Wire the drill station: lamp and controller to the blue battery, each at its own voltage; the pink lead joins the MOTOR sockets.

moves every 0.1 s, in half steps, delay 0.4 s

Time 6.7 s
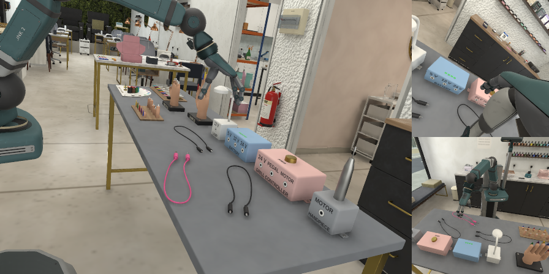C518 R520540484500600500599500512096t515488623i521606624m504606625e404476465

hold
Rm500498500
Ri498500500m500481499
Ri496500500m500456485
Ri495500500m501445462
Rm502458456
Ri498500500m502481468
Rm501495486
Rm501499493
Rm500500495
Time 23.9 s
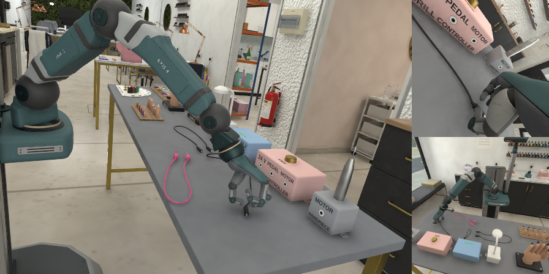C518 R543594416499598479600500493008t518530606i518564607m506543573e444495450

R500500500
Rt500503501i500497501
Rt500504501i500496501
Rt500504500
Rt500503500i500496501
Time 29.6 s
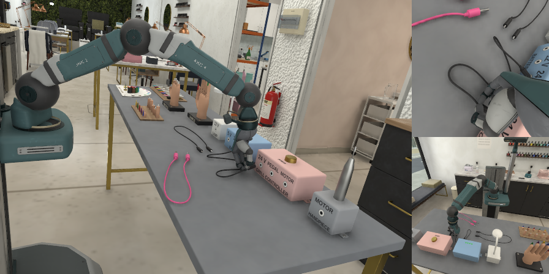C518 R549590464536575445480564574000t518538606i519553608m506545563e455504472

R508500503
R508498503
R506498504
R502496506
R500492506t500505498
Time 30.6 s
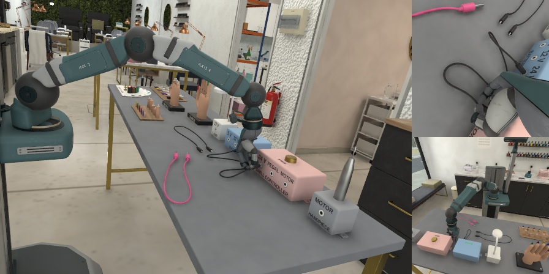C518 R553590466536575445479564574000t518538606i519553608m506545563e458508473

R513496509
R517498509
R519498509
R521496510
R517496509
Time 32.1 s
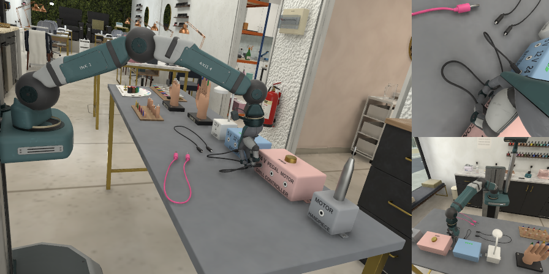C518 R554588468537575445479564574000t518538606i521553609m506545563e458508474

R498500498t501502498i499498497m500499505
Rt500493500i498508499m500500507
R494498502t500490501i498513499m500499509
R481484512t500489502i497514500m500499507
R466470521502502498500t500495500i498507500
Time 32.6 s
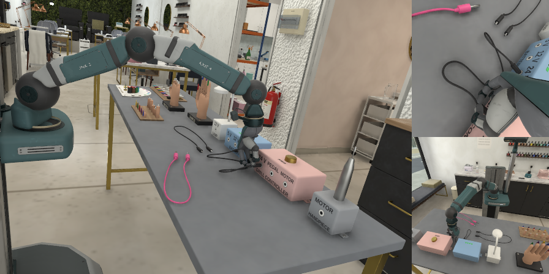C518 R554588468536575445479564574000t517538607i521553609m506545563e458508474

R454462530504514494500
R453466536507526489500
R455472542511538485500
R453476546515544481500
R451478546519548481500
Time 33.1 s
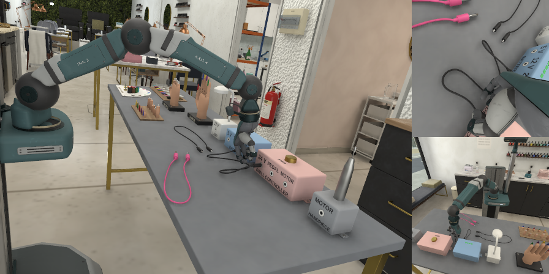C518 R549584470536575445481564574013t517527607i518567608m506543574e455503475

R452480548523550480500
R454484550527550480500
R452490550529550482500
R452498548531548482500
R451504546533546483500
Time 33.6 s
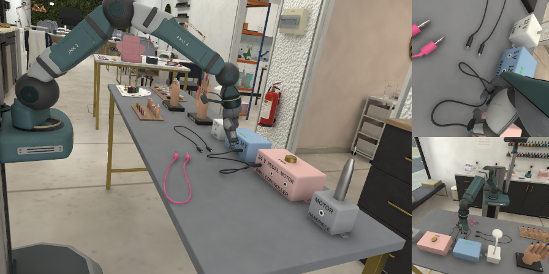C518 R537578481527577443518554582012t517528606i517567608m506543574e441488478

R451508546535544485500
R453512544537542485500
R457516539535536487500
R462522533529530490500
R474538524522522494500
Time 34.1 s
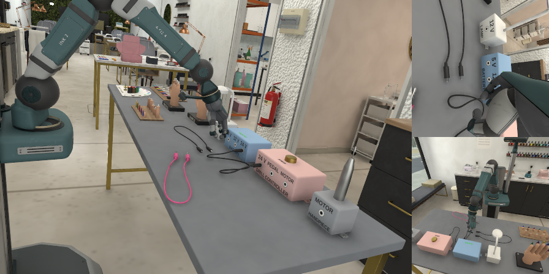C518 R524577493519587455560526576012t517528606i517567608m506543574e426478479

R483550515514514497500
R493538509508506497500
R496516504
R498502502500500500500
R500500500
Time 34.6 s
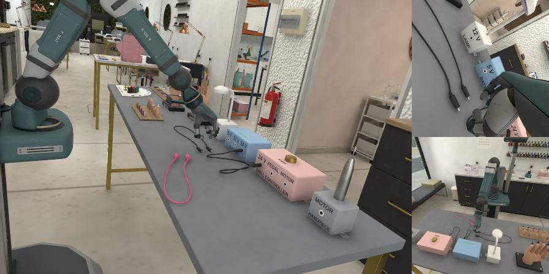C518 R515584502518595473580502560012t517528606i517567608m506543574e420474480

hold
R498502502t500502500i500499500
R487514517500496500500t500503499i500497499
R476528532500492500500t500502500i500497500
R474532532500492500500t500503499i500497499m500500499
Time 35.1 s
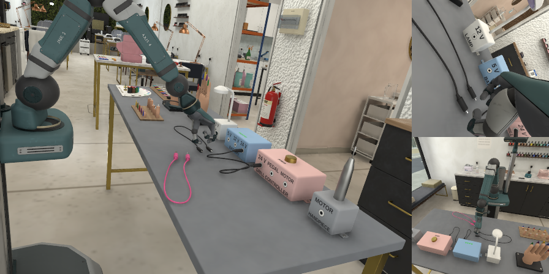C518 R515587503518595475581500559012t517528606i517567608m506543574e422475481

R482532521500494500500t500499500i500500501m500500501
R491526511500496500500t500502499i500497499m500500499
R496520506t500499501i500500501m500500501
R498512502t500502500i500497499m500500499
Rt500499501i500501501m500500501
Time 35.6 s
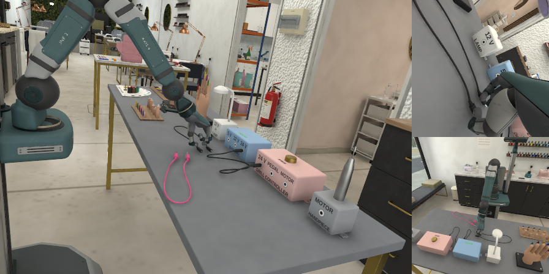C518 R511592508519595476578500562008t517531606i518564607m506543574e423476483

hold
hold
Rt500505500i500496501
Rt500505500
Ri500495500
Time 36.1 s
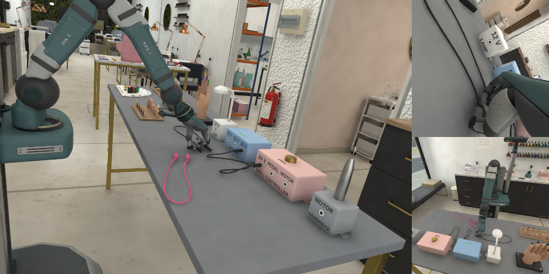C518 R510596509519595476577500563007t517531606i518562607m506543574e425478484

Rt500502500i501495500
Rt500502500i501495500
Rt500497500i500495500
Rt500499499i500499499
Rt501504497i501497497m500500498
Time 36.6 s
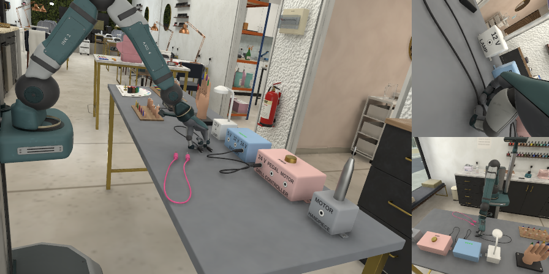C518 R510596509519595476577500563001t517535607i518558608m507543574e425478484

Rt501510495i501493495m500500497
Rt501508496i501493497m500500497
R502490500t501504499i501496499m500500497
R502476500t500502499m500500497
R500456502500498500500m500500497
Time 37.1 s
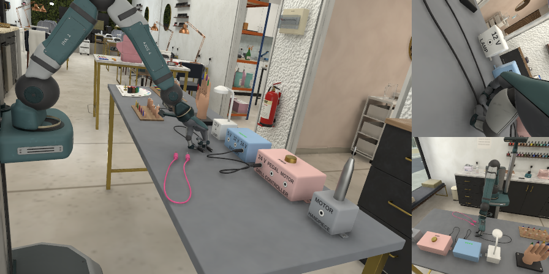C518 R510596509519595476577500563000t518536605i519554606m507543573e425478484

R498436504498496500500t500503499m500500497
R499432512492488501500m500500497
R498444524486478501500
R497464536480468504500m500500497
R495480544474460504500
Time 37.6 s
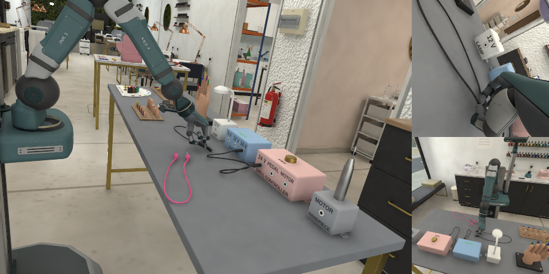C518 R510590509519595476577501564000t518536605i520553607m507543569e422476483

R496490550472452502500
R494498555470448502500t501504499m500501498
R492502557470448502500
R490502557472446502500m500501499
R490502557472446502500t501505498i501495498
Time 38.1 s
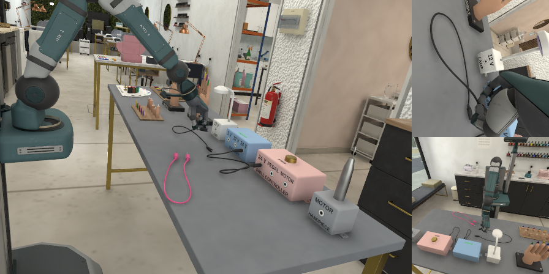C518 R509579516525591466558514580000t517537605i520554607m507543565e416473483

R492502555472446502500t501506497i501494497
R492504555474446502500t501507497i501493496
R492506553476448500500t501508496i501492495
R494512549480452500500t501509496i501491495
R497516542482458501500
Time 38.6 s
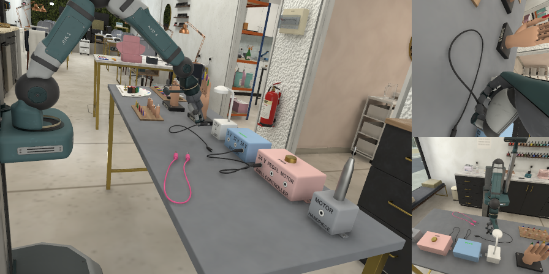C518 R509579530542581459516537591000t518537606i520554608m507545563e419476489

R505528534486470501500t501509496
R512544523494482500500t501508497i496493496
R511544513t501509496i496492495
R506526506500498500500t501506497i497494496m500501499
Rt502504498i500494497
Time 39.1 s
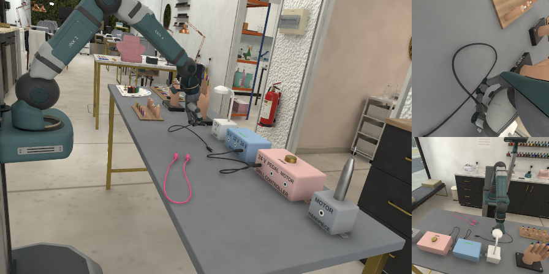C518 R508581542557575465478554581000t517538605i524552608m507545563e423480496

hold
hold
hold
R512504503506508498500
R524508504510516495500
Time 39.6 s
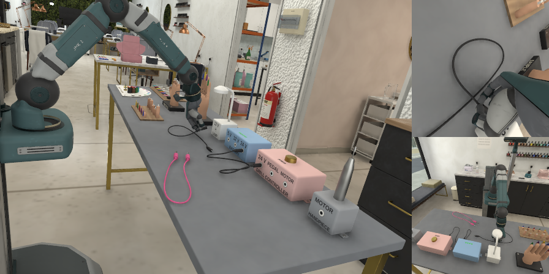C518 R510588545559574467474556579000t516538606i519553609m507545562e428484500

R529510506511518493500
R525508506511514493500
R519504507508508495500
R514502505
R512502503
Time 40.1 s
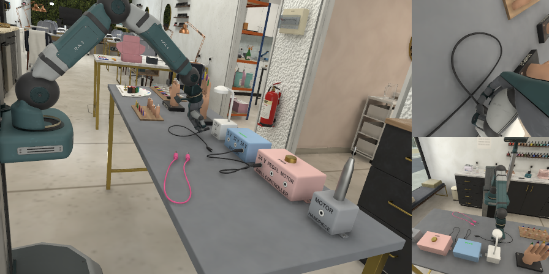C518 R513589545558574466481553583000t516537606i519553609m507545562e429485500

R508500503500500500500
R508500503
R506498504
R504494506
R503490508
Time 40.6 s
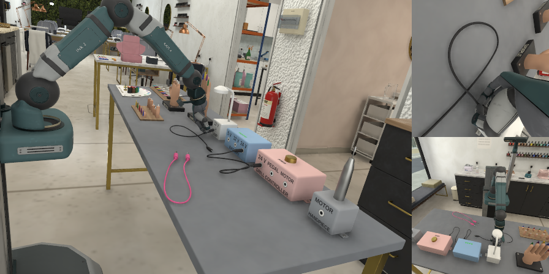C518 R518590546558574466487550586000t516537606i519553609m507545562e432487501

R503486508t502507497i502493495
R503486508t502508497i502492495
R507490508t502509496i502491494
R513494507t502510495i501490493
R517496507i500489493
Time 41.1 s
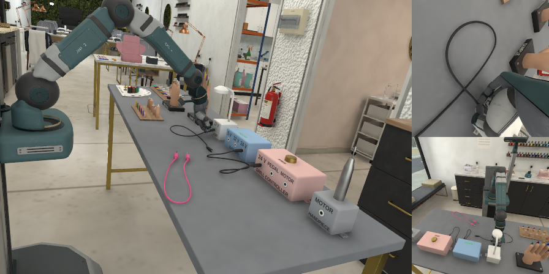C518 R518589547558574466487550586000t517537606i519553609m507545562e432488502

R519496509
R519494509
R523494508
hold
hold
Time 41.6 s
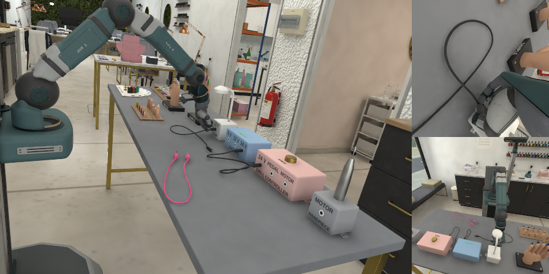C518 R520588549557574466486550585000t517538605i520553609m507545562e432488502

R514494505
R506496504
R498498500
R492500499
hold
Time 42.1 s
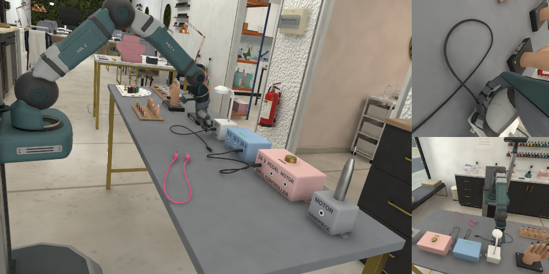C518 R520588549557574466486550585000t518538605i521553608m507545562e433489502

Rt502509496i501491494
Rt502510495i501490493
Rt503511495
Rm500500501
R498498500t503506497i502495495m500499503
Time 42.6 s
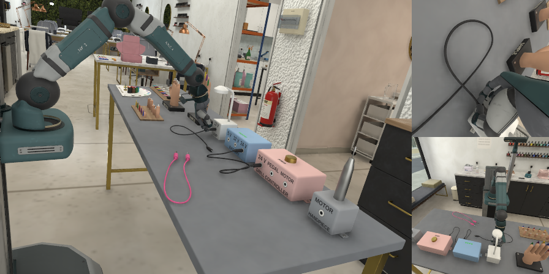C518 R519588549558574466487550586000t517538606i520553609m507545562e432487502

R500498502t502497499i500505497m500497505
Rt502491500i499512498m500499508
R496496500t501489501i498512499m499501507
R478484500502500500500i498509501m500500506
R464472499502502500500t500497501i499503501m500500504
R469470484508514501500
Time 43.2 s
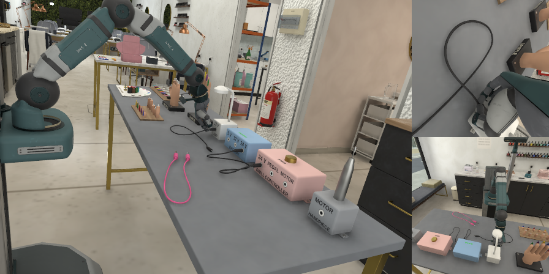C518 R519588549558574466487550586000t516538605i520555608m507544565e432488502

R486478469512528503500
R504486454518540505500
R512490447520548504500
R517494440523554506500
R521494438525556506500
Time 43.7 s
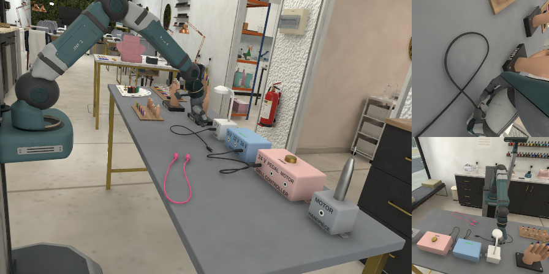C518 R514584548557575466489547587012t517528607i517566608m506544574e427483500

R521494434526556504500
R521494434526554502500
R521494434526554502500
R523494434526554502500
R521496434526554502500
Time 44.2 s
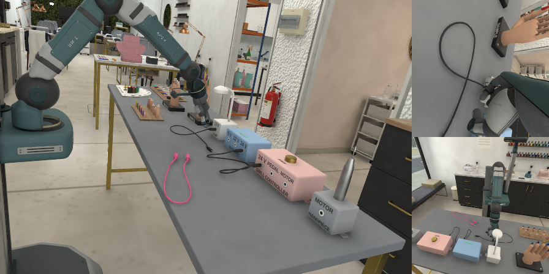C518 R516581534537584461526531591012t518528607i517566608m506544574e425480493

R519498434526552502500
R517502440524546500500
R516508449522540500500
R511528461516528501500
R506544473510518499500
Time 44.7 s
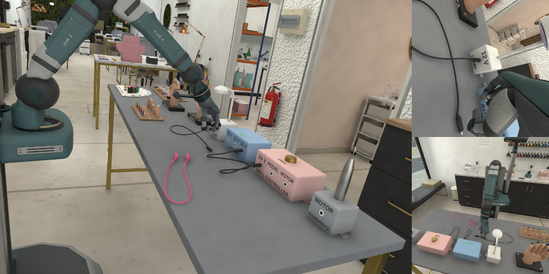C518 R520580518518593469567511573012t518528607i517566608m506544574e425478486

R503534486
R502514494
R500500498500500500500
hold
hold
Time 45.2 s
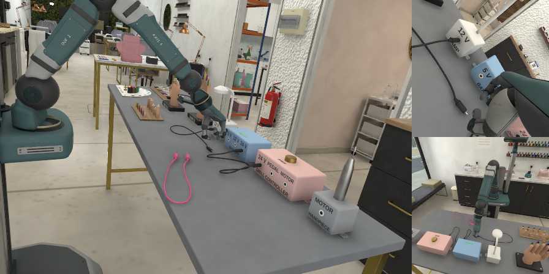C518 R523585508510598481586501550012t518528607i517566608m506544574e427479482

R489514519500496500500t500501499i500499499
R481528536500492500500t500504499i501496499
R479536538500492500500t500501500i500499500
R486532525500494498500t500504499i500497499m500500499
R491528513t500499500i499500500m500500501
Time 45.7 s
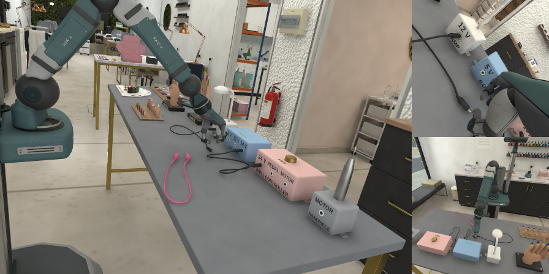C518 R523587507510598482587500549012t518528607i517566608m506544574e428479482

R496520506500498500500t500502499i501496499m500500499
R500512502t500505498i501493498m500500497
R500504500t500500501i500500501m500500501
Rt500498501m500500502
Ri499505501m500500502
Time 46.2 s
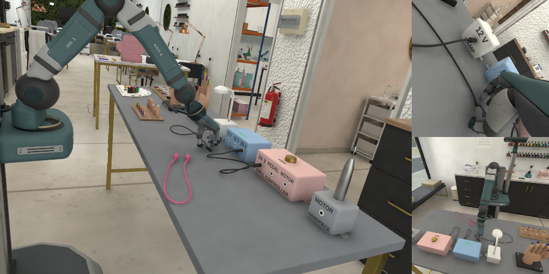C518 R519595514512598482584500554008t518531606i518564607m506544574e430481486

Rt500504501i500496501
Rt500504500
Rt500504500
Rt500503500i501495500
Rt500502500i501495500
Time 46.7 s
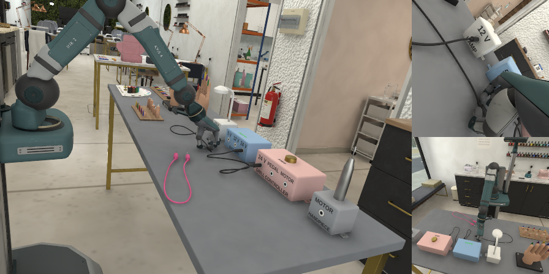C518 R519596514511598482584500554007t518531606i518563607m507544574e431482486

Rt500502500i501495500
Rt500499499i500499499
Rt501504497i501495497m500500498
Rt501508495i501491495m500500497
Rt501510495i502490495m500500497
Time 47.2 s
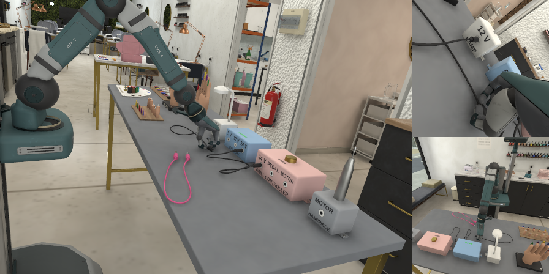C518 R519596514511598482584500554000t518536607i519555608m507544574e431482486

R500498500t501508496i502493496m500500497
R500486500t501505499i501495498m500500497
R500470500t501503499i501496498m500500497
R502454498496494500500m500500497
R504450496490488501500t500504498m500500497
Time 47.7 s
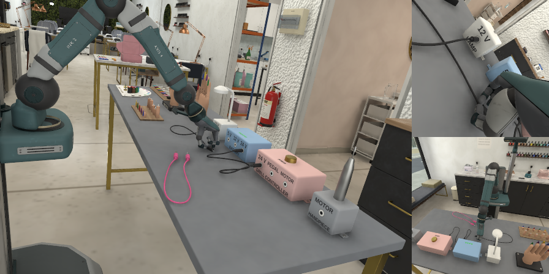C518 R519596514511598482584500554000t518537605i519553607m507544571e431482486

R504462496482480503500m500500497
R506476494476470506500
R507486491470462506500m500500497
R507490489467456509500
R505494490467452509500
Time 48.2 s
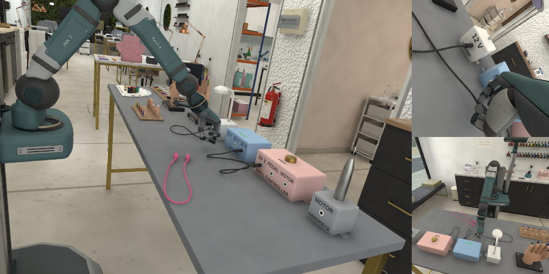C518 R519587513512597478581503558000t517537606i520553608m507544566e427479485

R507496489469452508500m500501499
R507500487469450508500
R507500485471448510500
R507502485471448510500
R507502485473448512500
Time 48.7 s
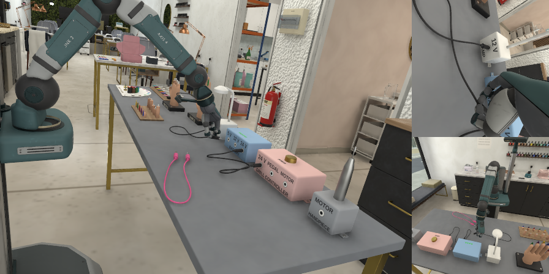C518 R521584510518589458554527580000t517537606i520553608m507544563e428480485

R507502483475448512500
R507504485479450512500
R507506485481454512500
R511508489485460509500
R516518495489470507500
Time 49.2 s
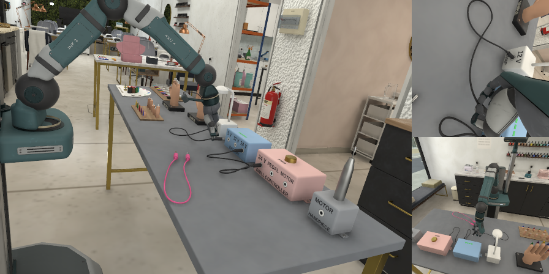C518 R523584506532579448512551585000t517537606i520553608m507545562e432483486

R516526501492480505500
R512522501
hold
R500500500500500500500
hold
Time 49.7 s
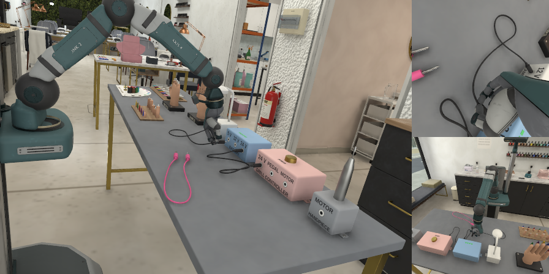C518 R526586504543576451478562576000t517537606i520553608m507545562e437486487

R502500502
R515500507502502498500
R529498514
R533498517502502498500
R527500514
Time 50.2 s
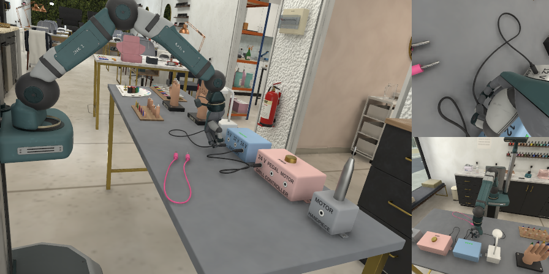C518 R527588504544576451476562575000t517537606i520553608m507545562e440489488

R517500509
R510500505
R508500503
R506500502
R508500501
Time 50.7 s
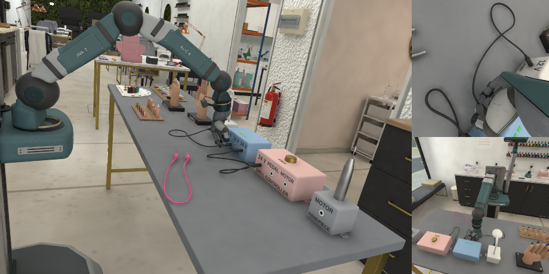C518 R534588507544576451478562576000t517537606i520553608m507545562e443492489

R510498503t501505498i501494497
R514498505t501506497i501493496
R517498507t501508497i501492496
R519496507t500509496i501492495
R521494506i501491494
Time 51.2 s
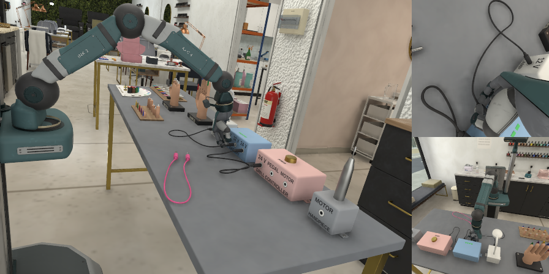C518 R535588508544576451478562576000t518537606i520553608m507545562e445494490

R519498507t499510495i499490494
R519498507t499510495
R525494506
R521494506
R512496503
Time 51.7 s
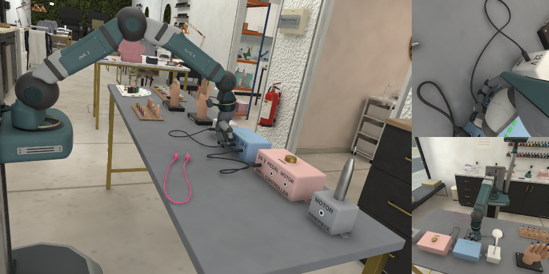C518 R537588508543576451477562575000t519537606i520553608m507545562e446496490

R506498502
R498500498
R492500497
R492502497
Rt500509495i499491494
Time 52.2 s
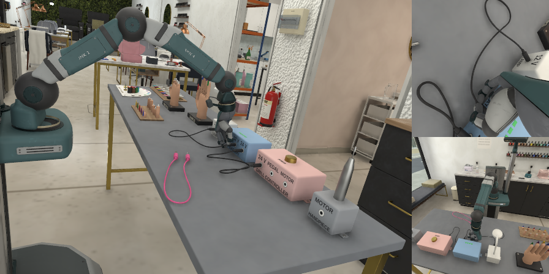C518 R537588509544576451478562575000t520538606i522553608m507545562e446496490

Rt501510495i500490494
hold
Rt501511494
Ri502489493
Rt502509495i502491494m500500501
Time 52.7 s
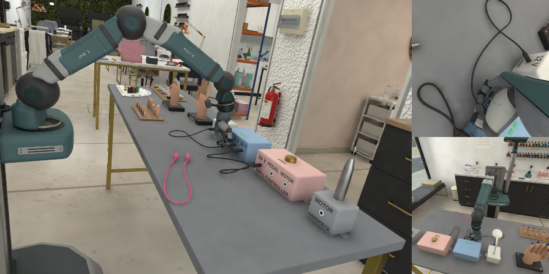C518 R537588509544575451478562576000t518537606i523552608m507545562e445495490

R500498500t502502499i501499497m500500502
R502498500t501494500i499509499m500499506
Rt500490501i498513499m500499510
R490492505t500489502i498513500
R469476510500498500500t500494500i499507500m499500506
R441466521502500498500t500499499i500502500
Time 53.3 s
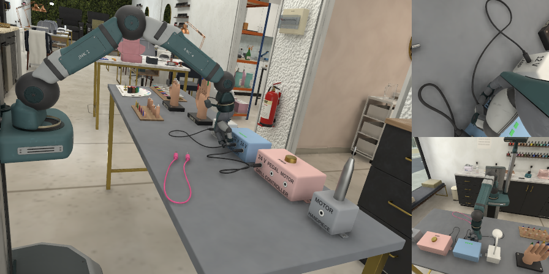C518 R537588508544576451478562576000t517537606i519554608m507545564e445495490

R412468529506508498500
R393476538510518497500
R383484541512522497500
R381488541514522497500
R381490541514522499500
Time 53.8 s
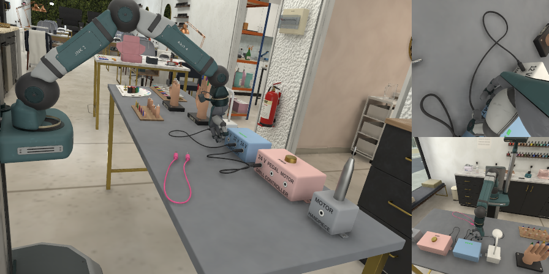C518 R529584511545576452479561576013t517527607i517567608m506543574e440490490

R379488544516522499500
R379488544516520501500
R379488544516518501500
R379490544516516503500
R379490546518514503500
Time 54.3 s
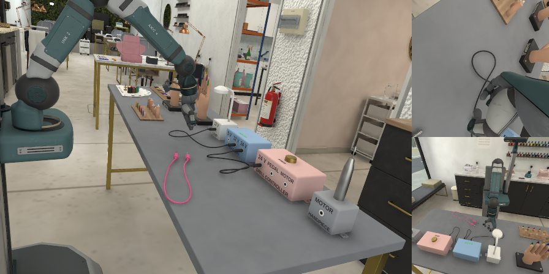C518 R499580521538580453495552585012t517528606i518567608m506543574e419476488

R377488546518512505500
R377488546519512507500
R377488544519510509500
R377490546519506509500
R375492546519504511500
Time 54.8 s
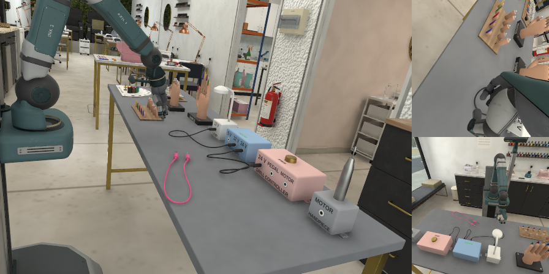C518 R469577532532586461508538592012t517528606i518567608m506543574e399468482

R375496546519502513500
R375500546517502515500
R375504546517500515500
R373504546517498517500
R371506544516498519500
